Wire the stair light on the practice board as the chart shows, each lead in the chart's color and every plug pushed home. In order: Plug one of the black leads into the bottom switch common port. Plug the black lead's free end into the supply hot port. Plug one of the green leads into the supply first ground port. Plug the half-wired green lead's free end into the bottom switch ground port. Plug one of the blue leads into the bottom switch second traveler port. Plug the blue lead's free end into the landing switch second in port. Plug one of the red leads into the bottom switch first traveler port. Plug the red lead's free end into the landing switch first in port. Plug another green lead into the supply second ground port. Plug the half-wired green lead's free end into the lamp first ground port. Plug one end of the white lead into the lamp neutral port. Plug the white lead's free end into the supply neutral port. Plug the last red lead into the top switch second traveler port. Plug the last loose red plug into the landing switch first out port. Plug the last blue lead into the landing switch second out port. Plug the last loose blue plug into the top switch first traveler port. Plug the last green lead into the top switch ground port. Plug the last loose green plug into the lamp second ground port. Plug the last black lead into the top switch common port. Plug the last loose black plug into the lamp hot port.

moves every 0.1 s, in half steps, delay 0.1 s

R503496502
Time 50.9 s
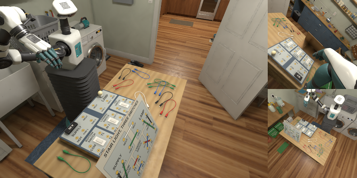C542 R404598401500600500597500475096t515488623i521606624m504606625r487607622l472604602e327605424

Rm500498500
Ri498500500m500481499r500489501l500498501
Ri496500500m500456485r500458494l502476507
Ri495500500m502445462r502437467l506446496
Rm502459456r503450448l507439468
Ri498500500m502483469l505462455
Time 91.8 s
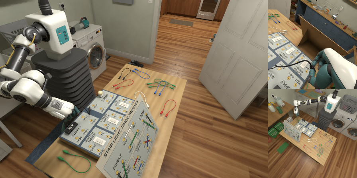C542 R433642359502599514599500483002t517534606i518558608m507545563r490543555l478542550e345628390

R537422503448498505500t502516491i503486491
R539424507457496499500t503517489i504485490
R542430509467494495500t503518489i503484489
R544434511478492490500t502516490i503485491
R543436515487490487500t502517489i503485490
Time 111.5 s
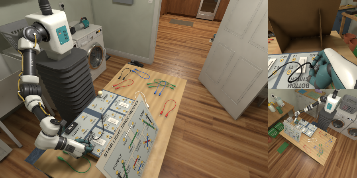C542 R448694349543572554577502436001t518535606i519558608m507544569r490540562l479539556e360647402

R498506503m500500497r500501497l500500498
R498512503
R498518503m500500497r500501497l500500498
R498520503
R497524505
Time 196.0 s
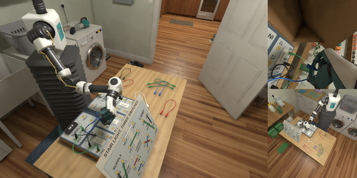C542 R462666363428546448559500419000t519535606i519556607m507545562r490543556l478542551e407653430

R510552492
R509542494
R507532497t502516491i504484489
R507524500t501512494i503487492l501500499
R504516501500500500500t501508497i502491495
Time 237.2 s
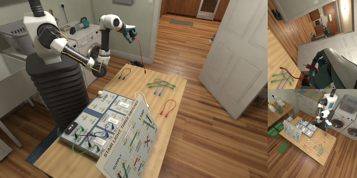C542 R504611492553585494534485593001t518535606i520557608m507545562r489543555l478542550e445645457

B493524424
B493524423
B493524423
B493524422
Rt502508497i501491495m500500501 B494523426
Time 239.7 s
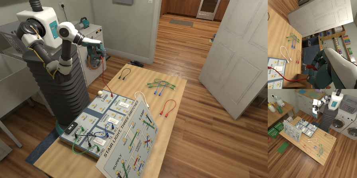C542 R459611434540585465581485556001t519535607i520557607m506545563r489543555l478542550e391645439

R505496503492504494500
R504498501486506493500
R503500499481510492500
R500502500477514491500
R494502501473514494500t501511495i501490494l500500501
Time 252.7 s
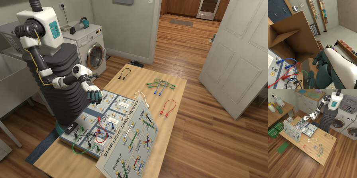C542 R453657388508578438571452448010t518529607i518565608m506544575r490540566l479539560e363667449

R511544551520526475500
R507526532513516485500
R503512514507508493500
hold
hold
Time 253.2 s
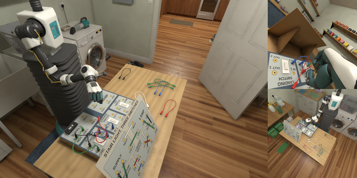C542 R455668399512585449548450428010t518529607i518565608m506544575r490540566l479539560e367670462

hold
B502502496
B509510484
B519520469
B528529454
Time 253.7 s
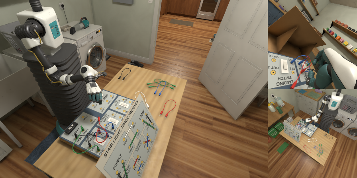C542 R453668397511585449546450427010t518529607i518565608m506544575r490540566l479539560e367670463

B535535442
B540540434
B541541432
B539539434
B536536440
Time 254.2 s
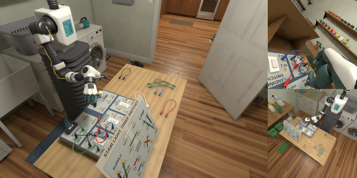C542 R448667393500585448530450419010t518529607i518565608m506544575r490540566l479539560e376670474

B530530450
B520520466
B511511482
hold
hold
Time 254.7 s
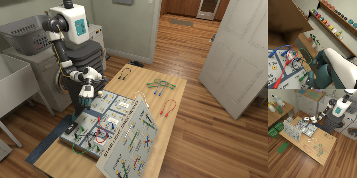C542 R442668388491585449517450415010t518529607i518565608m506544575r490540566l479539560e383670480

hold
hold
hold
hold
hold
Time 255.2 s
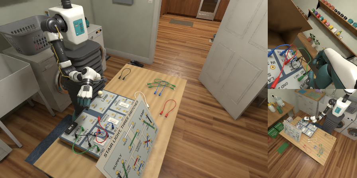C542 R440668388491585449516450415010t518529607i518565608m506544575r490540566l479539560e383670480

hold
hold
hold
R508486498501508491500
R519474494501518481500
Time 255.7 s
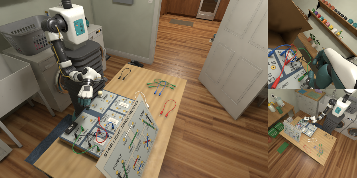C542 R440668388491585449517450415010t518529607i518565608m506544575r490540566l479539560e383670480

R527462489503528471500
R529458486503538463500
R525456488503542461500
R522458493501544460500
R517466497500544461500
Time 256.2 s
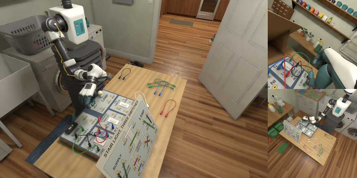C542 R447659385502588452479454414010t518529607i518565608m506544575r490540566l479539560e396664476

R513472499499544463500
R509480501500546464500
R509490504499546466500
R511504505497548466500
R510518507495548468500
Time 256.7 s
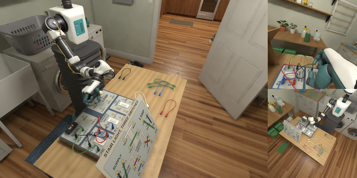C542 R451654384512585449432470433010t518529607i518565608m506544575r490540566l479539560e409656473

R513536509495548468500
R514556512496548471500
R511580515496546473500
R509594516496540478500
R506596516498528482500
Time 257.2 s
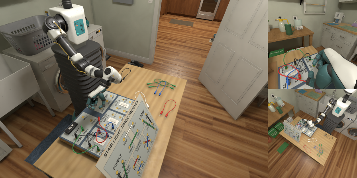C542 R455667385510580441405491471010t518529607i518565608m506544575r490540566l479539560e416650473

R503584514501518488500
R500562510502510494500
R499536504
R501514503
R499502502
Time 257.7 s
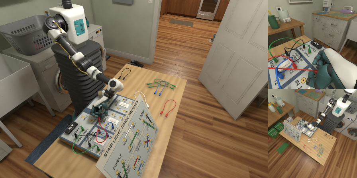C542 R455688388508579439401500487010t518529607i518565608m506544575r490540566l479539560e418648473

hold
hold
R500488500509492504500
R501478498520484506500
R501468496532476510500
R501464496541468511500
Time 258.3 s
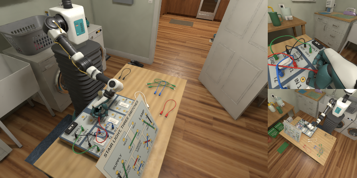C542 R456687387509584446402499481010t518529607i518565608m506544575r490540566l479539560e418648472

R502460494545462509500
R502460494546460507500
R502460497541458504500
R499460497539454500500
R499462497536450498500
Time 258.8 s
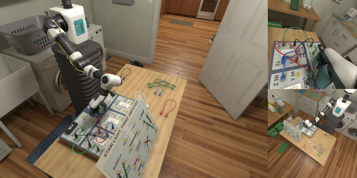C542 R457678387514598486414505449010t518529607i518565608m506544575r490540566l479539560e417643465

R499460497532448495500
R500462500528448495500
R498464499524446493500
R497464501522444493500
R496466499518444491500
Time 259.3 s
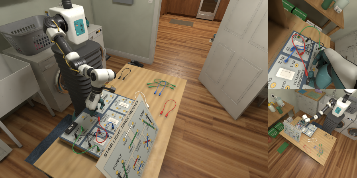C542 R457669387515596522448527419010t518529607i518565608m506544575r490540566l479539560e413639457

R496468499514442490500
R494470501512442489500
R493474503510442490500
R492476504508440488500
R492480504505440489500
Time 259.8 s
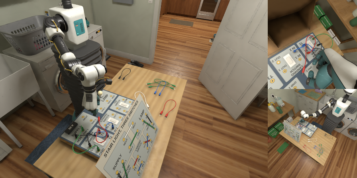C542 R455662387506591541498541409010t518529607i518565608m506544575r490540566l479539560e408636450

R492484504503442488500
R491488506502442487500
R491492506499442487500
R491496506499442487500
R490502508497442486500
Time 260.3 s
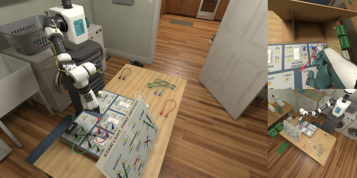C542 R453659388492590543550541424010t518529607i518565608m506544575r490540566l479539560e401636445

R490508508496442485500
R492514509497442483500
R493520510497442483500
R490528510495442482500
R492536512495444479500
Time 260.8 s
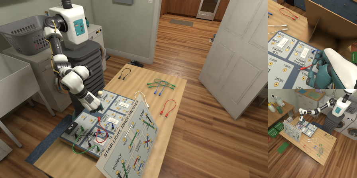C542 R450662389483593533587530462010t518529607i518565608m506544575r490540566l479539560e394636442

R491546513494444477500
R491558516494446474500
R490566518494450474500
R489572517494460477500
R493570514495472482500
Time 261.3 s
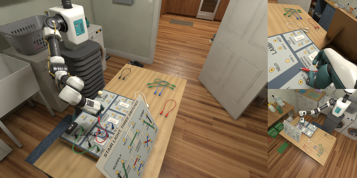C542 R448677391490597521599508509010t518529607i518565608m506544575r490540566l479539560e387640442

R496554509498484492500
R499536504499494497500
R501516503
hold
hold
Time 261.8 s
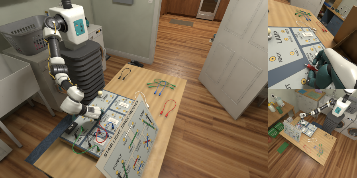C542 R448691392495598518597500523010t518529607i518565608m506544575r490540566l479539560e387642443

hold
hold
R512512496500502500500
R523526491
R522528496
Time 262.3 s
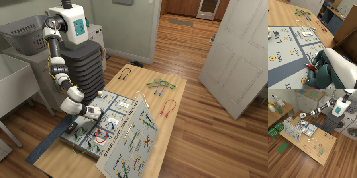C542 R448692392495598518597501522010t518529607i518565608m506544575r490540566l479539560e388641443

R513522499
R503520502
R498516503
R497508505
hold
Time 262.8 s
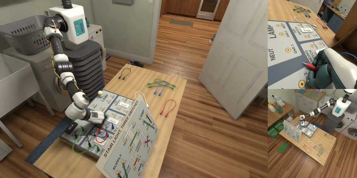C542 R452700390495598518597500522010t518529606i518565607m506544575r490540566l479539560e397635443

hold
Rt499505500i500495500
hold
hold
Ri501495500
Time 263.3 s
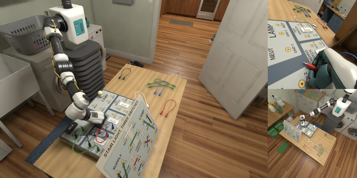C542 R452700390495598518597500522006t518531606i518562608m506544575r490540566l479539560e397635443

hold
Rt500502500i501495500
Rt500502499i500497499m500500499
Rt501510495i502490494m500500497r500500497l500500498
Rt502517491i503484490
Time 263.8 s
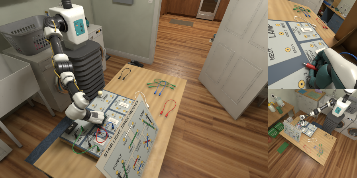C542 R452700390496598518598500522003t518533606i519558608m506544574r490540566l479539560e397635443

R497500505t502518490i503483489m500500497r500500497l501500497
Rm500500497r500500497
Rm500500497r500500497l501501497
Rm500500497r500500497
Rm500500497r500500497l500500498
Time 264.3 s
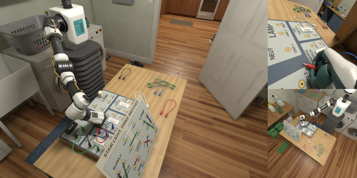C542 R452700390496598518597500522000t517536605i519556606m506544569r490540562l479539556e397635443

Rt503517490i503483490m500500497l500500498
R497496505m500500497r500501497l500500498
R497492505
R497484505m500500497l500501498
R499464504t502516492i503484491m500501498r499501499
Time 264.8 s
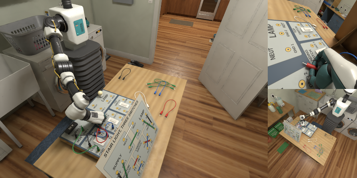C542 R452700390495598518597500522000t518536605i519556607m506544565r491541558l479540553e397635443

R499446504501500498500t501511495i502488494m500501498r499501498
R497426505502496494500t501508497i502491496l500501499
R498412503499490487500t501509496i500490495r500501499
R498400499496482478500r500502500
R499396497491474470500t502511494i501488493r500501500
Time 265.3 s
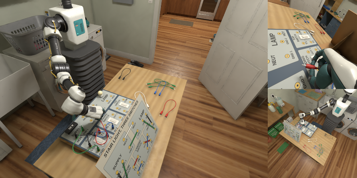C542 R452685390499598518597496525001t517535606i520557608m506545562r490542556l478541551e390638442

R499394494485468465500t502513493i503486492
R500404493477468463500t502515492i503485490
R504416491470472462500t503517491i504483489
R510430490464476464500t503518490i504482488
R516446491459478467500
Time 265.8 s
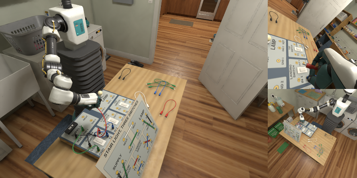C542 R453660387527596504581475552000t517536605i519556608m506545562r490543556l478542551e382633436

R521466490455482469500
R526486491453488470500t503516491i504484490
R528504490450492471500t503518490i504483489
R531530494449494472500i504482488
R529554496450498473500
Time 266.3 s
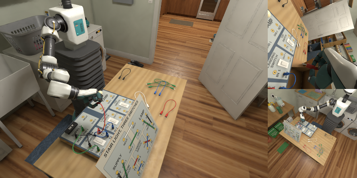C542 R461652382554579472565481574000t517536605i519556608m506545562r490543556l478542551e375637437

R523578499454500476500
R514592500459502479500
R507596505469504486500
R501588506481504492500
R499562504491502496500t503516491i503484490
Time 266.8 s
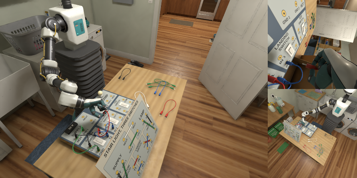C542 R467673380568551447563498578000t517536605i519556608m506545562r490543556l478542551e368650446

R498536503t502512494i502488493r500501499
R499514504t502509496i502491495
Rt502508496i500491495
hold
hold
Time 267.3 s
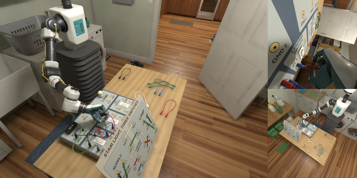C542 R467683380568547444564500577000t516535606i520556608m506545562r490544555l478542551e369652449

Rt502509496
hold
hold
hold
hold
